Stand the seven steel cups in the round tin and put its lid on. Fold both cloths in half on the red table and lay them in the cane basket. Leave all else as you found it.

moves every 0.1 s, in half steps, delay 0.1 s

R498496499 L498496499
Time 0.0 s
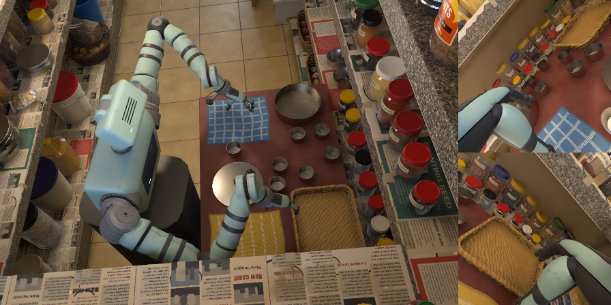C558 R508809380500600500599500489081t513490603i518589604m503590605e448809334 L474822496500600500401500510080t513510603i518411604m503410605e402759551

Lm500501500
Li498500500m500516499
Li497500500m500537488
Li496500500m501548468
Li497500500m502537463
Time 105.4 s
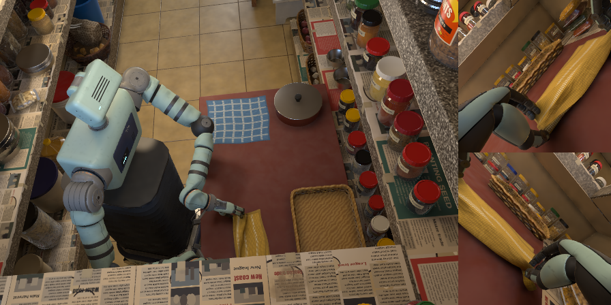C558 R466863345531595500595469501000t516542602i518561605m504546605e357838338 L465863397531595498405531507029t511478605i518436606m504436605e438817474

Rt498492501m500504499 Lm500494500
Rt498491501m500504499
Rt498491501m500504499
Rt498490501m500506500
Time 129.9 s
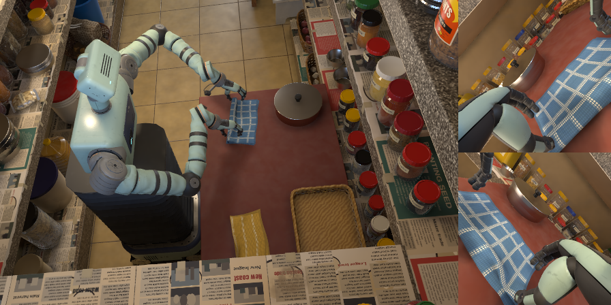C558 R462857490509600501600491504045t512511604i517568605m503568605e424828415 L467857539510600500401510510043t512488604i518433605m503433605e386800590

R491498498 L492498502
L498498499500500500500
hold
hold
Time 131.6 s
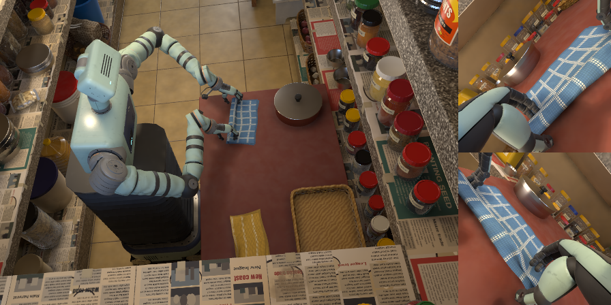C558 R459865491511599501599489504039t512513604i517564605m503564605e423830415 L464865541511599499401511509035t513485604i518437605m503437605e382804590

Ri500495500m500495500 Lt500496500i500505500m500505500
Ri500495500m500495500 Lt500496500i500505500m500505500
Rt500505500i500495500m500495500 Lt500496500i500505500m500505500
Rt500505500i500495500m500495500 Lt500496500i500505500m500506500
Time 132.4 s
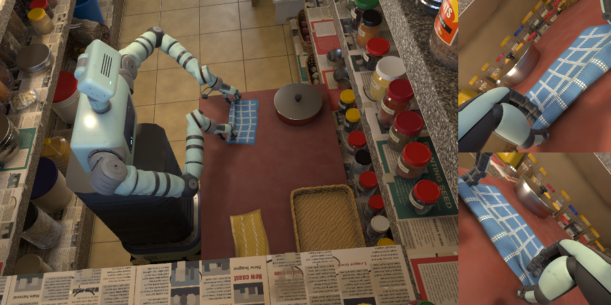C558 R459865491511599501599489504022t512517605i517552605m503552605e423830415 L464865541511599499401511509015t513476605i518448605m503449606e382804590

Rt501507500i500495500m500495500 Lt500495500i500506500m500506500
Rt500507500i500495500m500495500 Lt500495500i500506500m500506500
Rt500508500i500494500m500494500 Lt500495500i500506499m500506499
Rt500508500i500494500m500494500 Lt500494500i500507499m500507499
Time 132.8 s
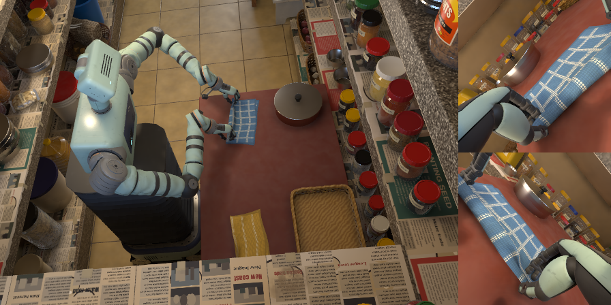C558 R459866491511599501599489504011t513523605i517547606m503546606e423830415 L464865541511599499401511509004t513471605i518454606m503455606e382804590

Rt500508499i500494498m500494499 Lt500493500
Rt500508499i500494498m500494499 Li500505498
Ri500497499m500497499 Lt500488496i499506498m501505497
Rt501512497i500494498m501496498 Lt501480493i498511496m501508496
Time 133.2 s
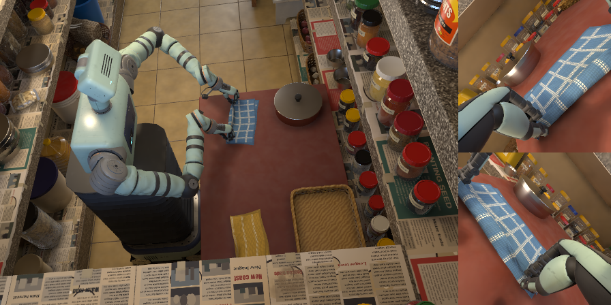C558 R459865491511599501599489504001t513528606i517541605m503542606e423830415 L464865540511599499401511509000t513471606i519457606m503458607e382804590

Rt502520493i499489495m501493496 Lt502475489i497515493m501510494
Rt502524490i498485493m501491495 Lm501510495
Lt502475490
hold
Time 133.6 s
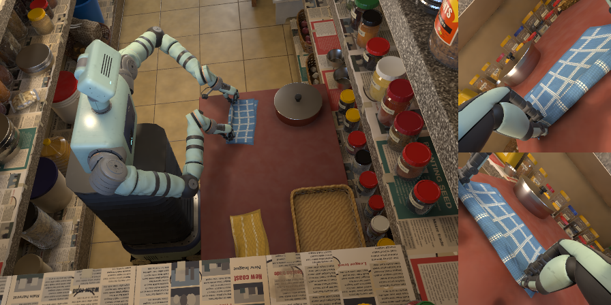C558 R459865491511599501599489504000t513530605i518541605m503542606e423830415 L464865541511599499401511509000t513470606i519459605m503459606e382804590

hold
hold
R505476497500498498500t502523491i498486493 L505476497500500498500t501476490i497513494
R515452496m502492496 L515454496499500496500t501477491m502507496
R530440494500500494500t502522492 L528442495499500494500
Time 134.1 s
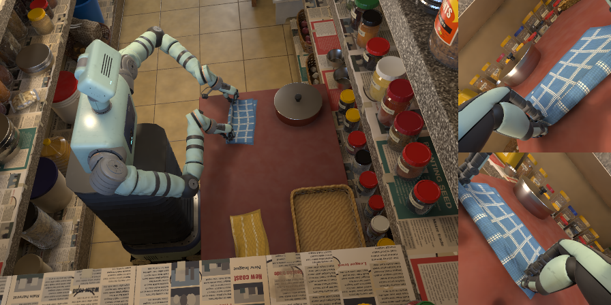C558 R459864491511599500599489504000t513529605i518541605m502542606e423830415 L465864540511599499401511509000t513469606i519458605m502462605e382803590

R542440493501500489500i498486494e526468497 L540438494499500490500
R549440491501500487500t502521492e532462496 L548440494499500488500
R550444493501500487500e528464497 L552444493499500488500
R544454495501500489500i498487494e522470498 L544454493499500488500t502479492
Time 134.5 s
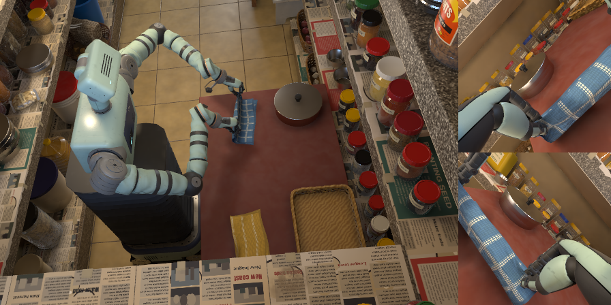C558 R469851490518598501598482504000t513529606i518541605m504542607e428824415 L473851540517598498402517509000t512469605i516458605m502462605e387800590

R534464495500500492500e518476497 L533464493499502490500
R517478496500500494500 L517478496
hold
hold
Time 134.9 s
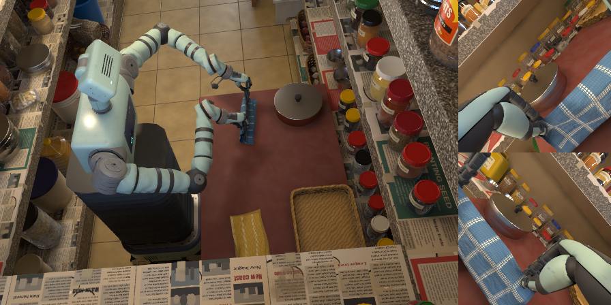C558 R477844489524597501597476504000t513529606i518540605m504542607e432819414 L482844539523597497403524510000t512469605i516458605m502462605e391799589

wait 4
L498496499
hold
hold
R516470498500494492500 L506468499500496492500
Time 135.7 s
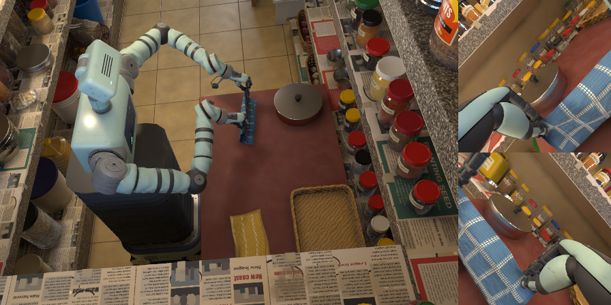C558 R477844489524597501597476504000t513529606i518540605m504542607e432819414 L481844539524597497403524510000t512469605i516458605m502462605e391799589

R538442494502488485500 L516440498500492484500
R551428483503484481500 L525426485499490480500
R557424467503484481500e533446450 L533424467499490480500e533504483
R557438442502488485500e526452431 L537438443500494484500
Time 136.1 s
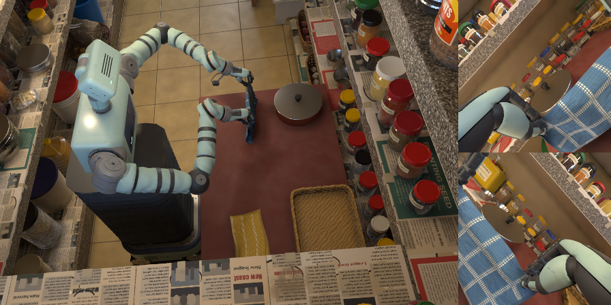C558 R484834488533594504594467511000t513529606i518540605m504542607e436813410 L485834538533594498406533505000t512469605i516458605m502462605e392798588

R552458421503492489500e514466420 L538458422501498487500
R544476408502496491500e503480415 L538476408500502492500
R537486404e495484415 L535486402499506496500
R533492403e487486419 L533492403501508498500
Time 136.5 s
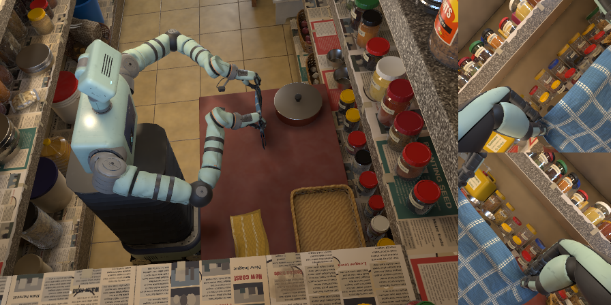C558 R496825472541591508589458517000t513529606i518540605m504542607e439806393 L494824522542591498409542503000t512469605i516458605m502462605e405803579

R533494403501502498500e483484420 L533492403501506496500
R534494400 L535492402499506496500
R534494400500500498500 L535492402500506498500
R533492403500500498500 L533492403500506498500
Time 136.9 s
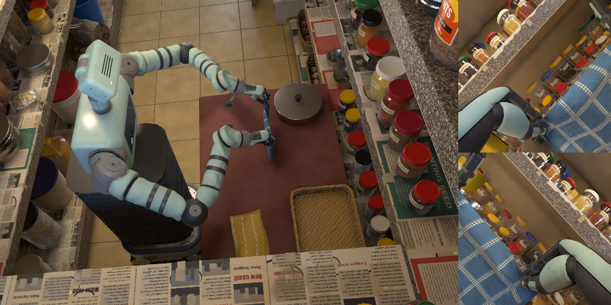C558 R504824451543590508589457516000t513529606i518540605m504542607e435802375 L502824501543590496410543507000t512469605i516458605m502462605e419808564

R533494403e474476439 L533494403499508496500
R533492403501502498500e473472445 L533492405499508496500
R533492403 L533492405499506496500
R533494405500500498500 L534492407499506496500e534480415
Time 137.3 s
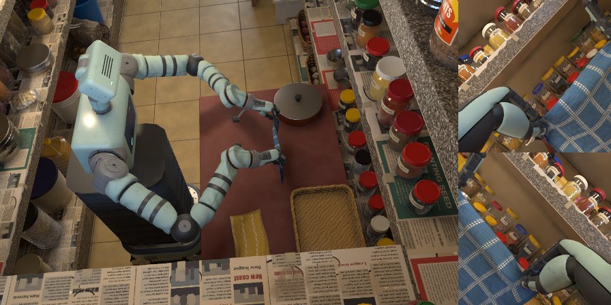C558 R512823429544589508588455516000t513529606i518540605m504542607e429797360 L510823479544590494411544512000t512469605i516458605m502462605e429808546

R535494404499500496500 L536494406499508496500e531474413
R535492404 L536492406499508496500e526472409
R532494407 L532492409500506498500e519472406
R527494421501500498500 L528492423500506498500e512472416
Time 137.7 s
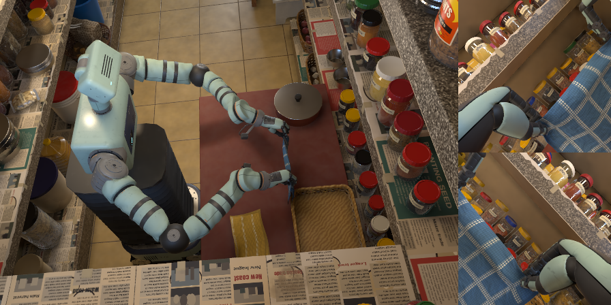C558 R520822408545589508587454516000t513529606i518540605m504542607e423792351 L518822458545589492413546516000t512469605i516458605m502462605e435803526

R520492441 L520494443499506496500e506474434
R509492471500502498500 L511494472e501484463
R500494494 L501496498498502499500
L497496505
